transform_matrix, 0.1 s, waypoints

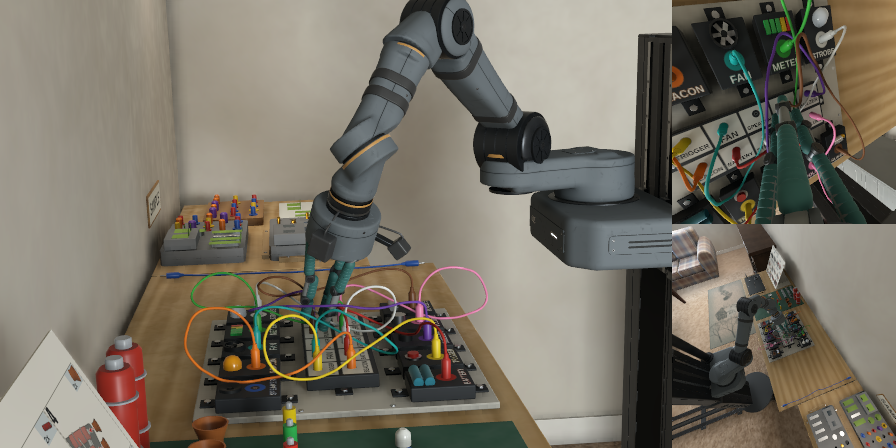R 552 206 63, 23 -37 -90, 44 -79 43, 23. Camera 596 1640 515, -5 -98 -21, -100 6 -3
matrix: 0.868 0.440 0.230 0.552 0.496 -0.787 -0.367 0.206 0.020 0.433 -0.901 0.063; gripper: 0.023

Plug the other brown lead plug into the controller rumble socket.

matrix: 0.905 0.402 0.138 0.541 0.424 -0.829 -0.365 0.221 -0.033 0.388 -0.921 0.113
